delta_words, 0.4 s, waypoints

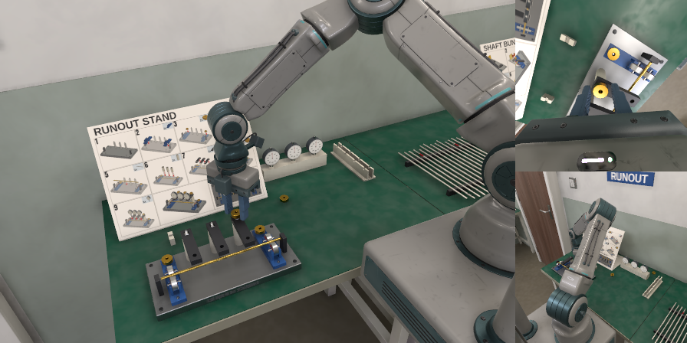R -81 548 677, -1 100 0, 83 1 -56, 34. Base. Camera 668, -3 55 84, 100 6 0

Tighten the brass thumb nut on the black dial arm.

R right 1 down 2 near 1 tipaway 1 ccw 56 B500500500
